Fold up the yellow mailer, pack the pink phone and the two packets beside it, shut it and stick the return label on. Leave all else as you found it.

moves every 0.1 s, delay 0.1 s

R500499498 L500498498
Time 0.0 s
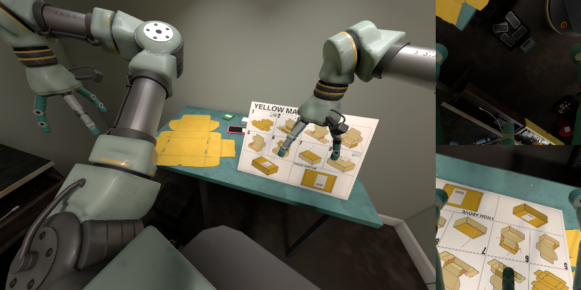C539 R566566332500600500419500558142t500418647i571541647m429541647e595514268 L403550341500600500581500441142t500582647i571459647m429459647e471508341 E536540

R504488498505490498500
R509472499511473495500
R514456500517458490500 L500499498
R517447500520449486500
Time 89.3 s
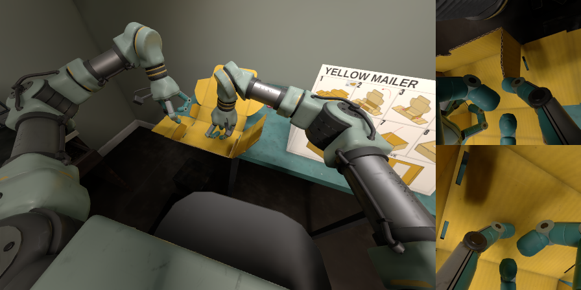C548 R506601353492600504410491542009t500501645i516509608m484509608e567549308 L465580356525595482406529520010t500500647i517491609m483490609e399545325 E517549

L472491527483470482500
Rt500481509 L474496527480471482500
L475497526477472482500
L475498526475473482500
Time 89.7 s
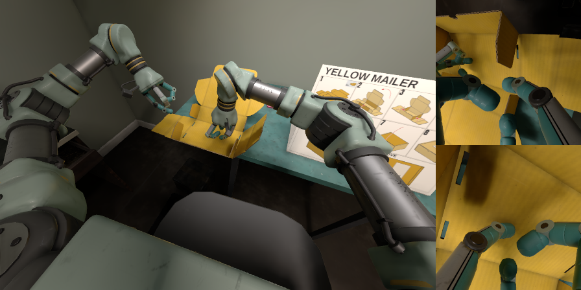C548 R506601353492600504410491542010t500501646i516509608m484509608e567549308 L457576364549584477413547483010t500500647i517491609m483490609e394548320 E517549

Rt500481509 L475498526474475482500
L475499526472477482500
L480499522476482485500
L487499514484488491500
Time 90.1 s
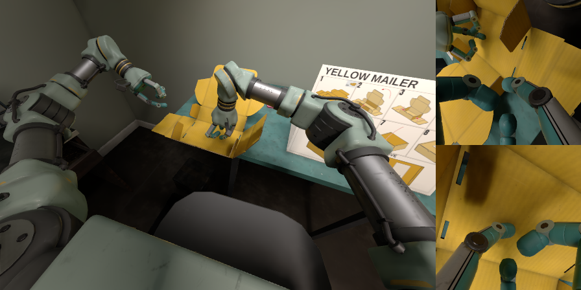C548 R506601353492600504410491542010t500501646i516509608m484509608e567549308 L449575373571564472433551447010t500500647i517491609m483490609e395551321 E517549

hold
hold
Rt500480509 L501499499
hold
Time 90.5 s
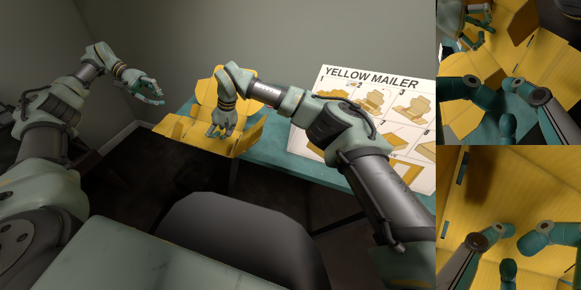C548 R506601353492600504410491542010t500501646i516509608m484509608e567549308 L447575375577557471440549437010t500500647i517491609m483490609e397552323 E517549

Lt500501500
Lt500517505i506496512m495497512
Lt500554507i529483531m471484531
Lt500581496i561464528m439465528
Rt500479508 Lt500584479i569460508m430460508
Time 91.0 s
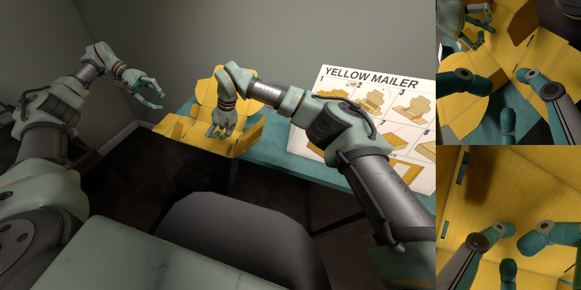C548 R506601353492600504410491542010t500501646i516509608m484509608e567549308 L447575375577557471440549437053t500533654i531482631m470482631e397552323 E517549

Lt500556476
Lt500530481
Rt500480508 Lt500513490i510494493m490494493
Li506497496
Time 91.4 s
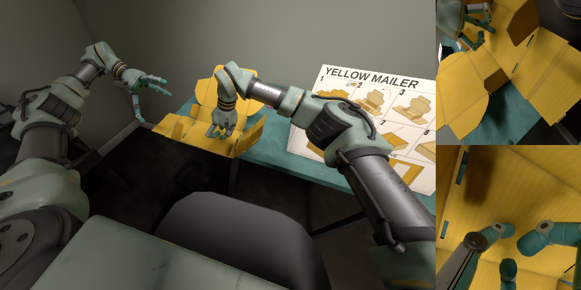C548 R506601353492600504410491542009t500501646i516509608m484509608e567549308 L447575375577557471440549437142t500605630i590448632m408447632e397552323 E517549

Lt500502498
Rt500481509 L504499498500500499500
L521499492498500498500
L541500486496500496500
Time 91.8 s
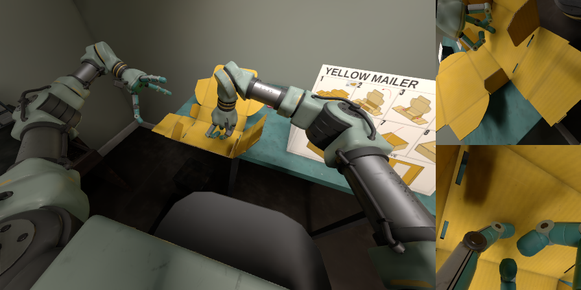C548 R506601353492600504410491542009t500501645i516509608m484509608e567549308 L447575375577557471440549437142t500609627i596445629m404444629e397552323 E517549

L557500480493500495500
L562501479493499494500
L558508481493499494500
L549519484494499495500
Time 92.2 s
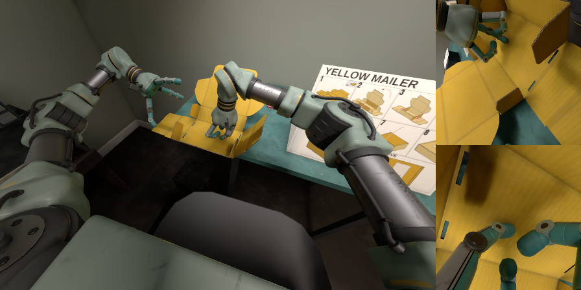C548 R506601353492600504410491542010t500501645i516509608m484509608e567549308 L464575370580551468442548434142t500609627i596445629m404444629e397558322 E517549

L534533489
L520542493498500498500
L515542494
L515535493
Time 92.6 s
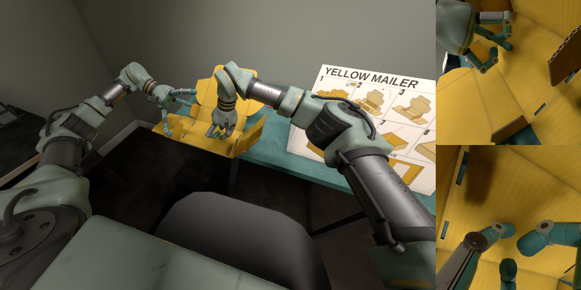C548 R506601353492600504410491542010t500501645i516509608m484509608e567549308 L474585366581547466444547432142t500609627i596445629m404444629e399566322 E517549

L516518492499500499500
L514502493498499498500
L510489494
L508482495497499497500
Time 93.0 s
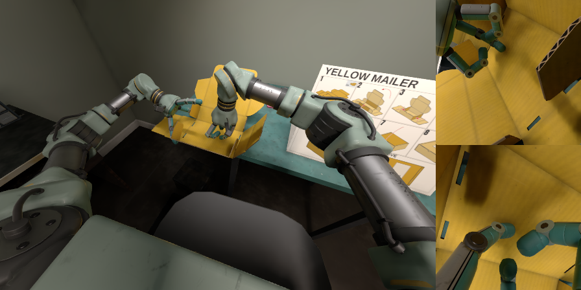C548 R506601353492600504410491542010t500501646i516509608m484509608e567549308 L479592364582546466445547431142t500609627i596445629m402444627e400571321 E517549

L507478494497500497500m503501502
L507477494496500496500m505500503
L506482495497500497500m507501504
Lm506499503
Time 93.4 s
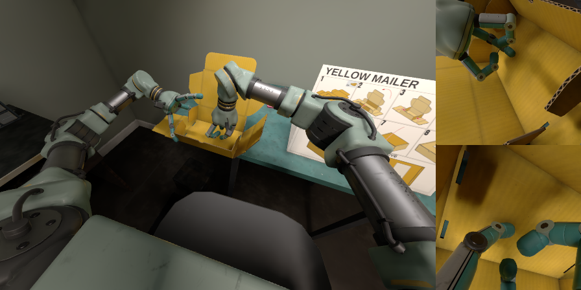C548 R506601352492600504410491542009t500500646i516509608m484509608e567549308 L480586363584542466448545428142t500609627i596445629m402446627e400571321 E517549

L503494497m504498502
Lm501497499
hold
L502497498m501498499
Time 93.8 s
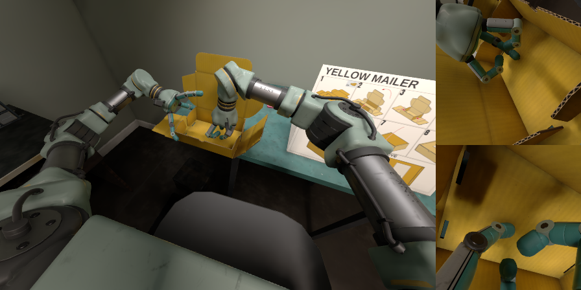C548 R506601352492600504410491542009t500501646i516509608m484509608e567549308 L481585363585541466449545427142t500609627i596445629m407446630e400571321 E517549

Li491505506m500499500
L501497498500501499500t500497503i496502504m504503504
L500498499500501498500t500495504i495502504m506504506
Li498501502m509505507
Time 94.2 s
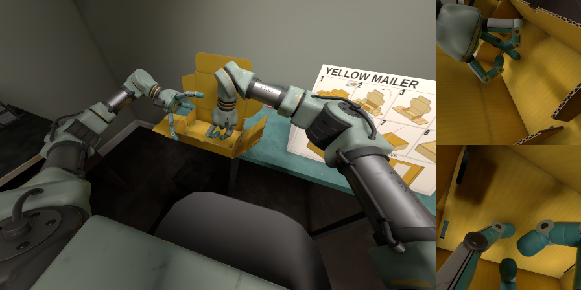C548 R506601352492600504410491542009t500501646i516509608m484509608e567549308 L480584363585541466449545427142t500608628i591448633m406446630e400571321 E517549

L499499499499501498500
L499499499t500498501
Rt500481509 L499499499499501498500m504501503
L498499500t500497503i497502502m506502504
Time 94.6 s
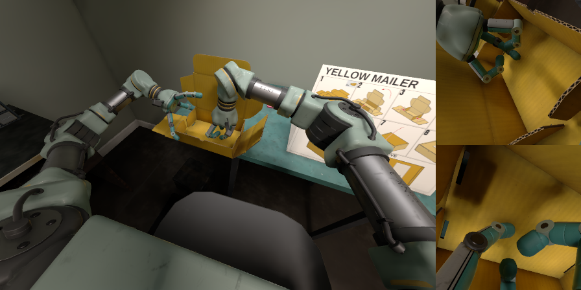C548 R506601353492600504410491542010t500501646i516509608m484509608e567549308 L480584363585539465449546427142t500605630i589449634m411449634e399571321 E517549

L499499500500501498500t500497502
L500500499m506503504
L502500499t500497502i498501501m506504504
L503500498
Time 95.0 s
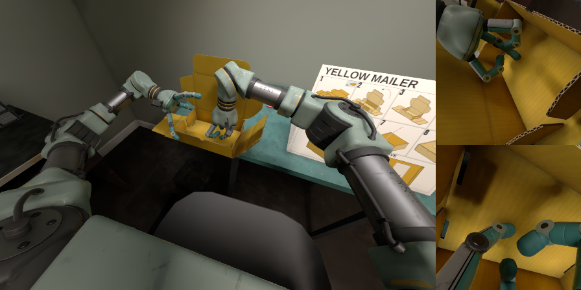C548 R506601353492600504410491542010t500501646i516509608m484509608e567549308 L479585363586537465450546427142t500603631i586450636m413449635e400571321 E517549

L504500498t500495504i496502502m507504504
Lt500494504i496502502m507504504
Rt500480508
L503499498i498501501m506504504
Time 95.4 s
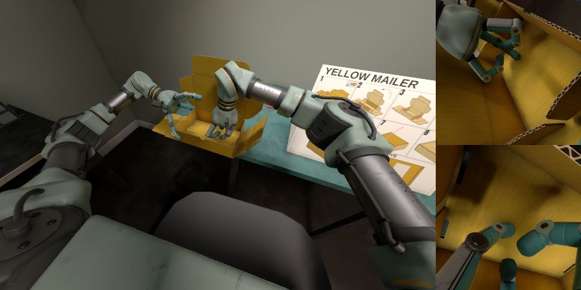C548 R506601353492600504410491542010t500501646i516509608m484509608e567549308 L479585363586538465450546427142t500600634i582452638m416451636e400572321 E517549

Lt500498502
Lm506504504
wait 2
R500499499
R499486500 Lm507504505
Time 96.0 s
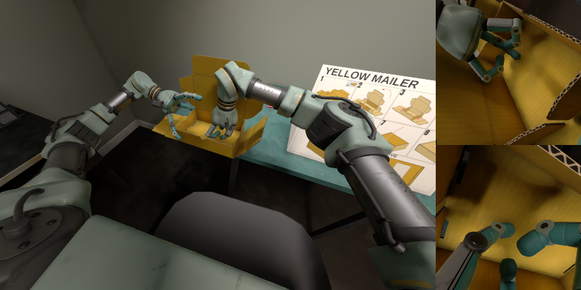C548 R506601353492600504410491542009t500500646i516509608m484509608e567549308 L479585363586538465450546427142t500599635i581453639m416451636e400572321 E517549

R501467499
R504448497t500486506 Lt500496502i497502501m508505505
R507433494501498501500t500504499 Lt500495503i495503503m507506505
R511429491502494503500t500513495 Lt500495503i494503503m508506505
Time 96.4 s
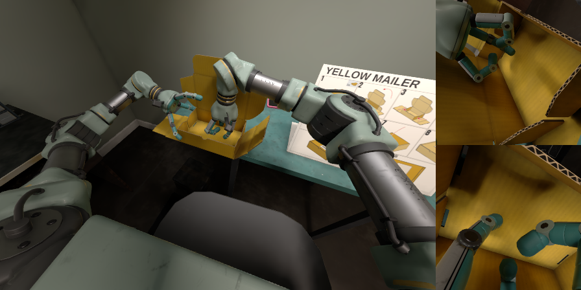C549 R506594352492600503409492542021t500482654i516509608m484509608e566543307 L480585363586537464450546427142t500598636i581453639m420452639e400572320 E517549

R521434485507482507500t500514494 Lt500497502i497501502m505505504
R534443478512470511500t500511495 Lt500499501i501499499m502504502
R545451472518459514500e579499478 Li504498498m500503501
R552457468522453515500 Lt500499500i505497497m499502500
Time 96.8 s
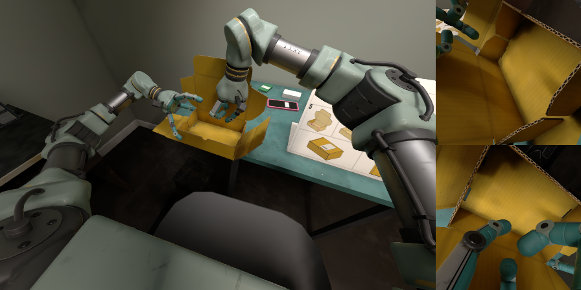C548 R511573349486599508405484527011t500497648i516509608m484509608e576531304 L480585363586537464450546427142t500597636i576456641m421453640e400572320 E517549

R556465466526450514500 Lt500499500i505497497m498501499
R559474465530450513500 Li504498497
R561488464532452512500 Lt500500501i503498498m499500500
R563500464533455511500 Lt500499502i501500500m500501501
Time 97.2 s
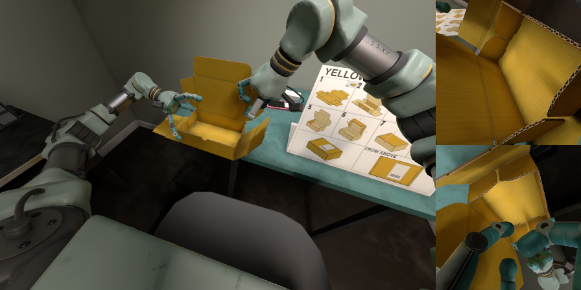C548 R527562340463591520409470471009t500499647i516509608m484509608e603536294 L480585363586537464450546427142t500598635i582452638m419453638e399572320 E517549

R564511464534458510500 Lt500496502i497502502m503503502
R561516467534462508500 Lt501497501i498502501m503503502
R544513475526473506500 Lt501497501i498501501m503503502
R525507486 Li501500500
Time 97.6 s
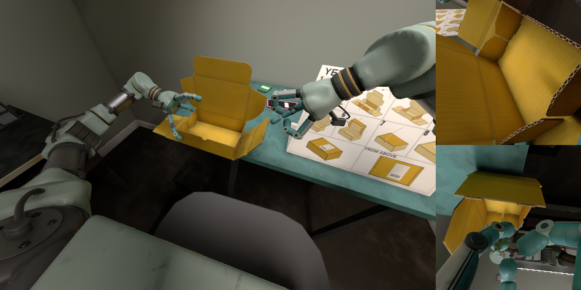C548 R546563329442576528438481424009t500500647i516509608m484509608e627551272 L479585363586537464450546427142t500597636i581453638m419453639e399572320 E517549

R508502494 Lt500498502i500500501
hold
hold
Lt500498501i501499499m501502501
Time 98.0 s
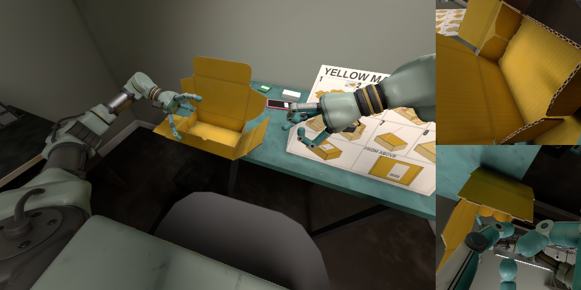C548 R551565326436570530449490414009t500500647i516509608m484509608e633557264 L479585363586537464450546427142t500598636i581453639m419453639e399572320 E517549

Lt500499501m501501501
Lm500501501
R501499498 Li501499499
Li501499499
Lm501501501
R501498498 Lt500499500
Li501500500
hold
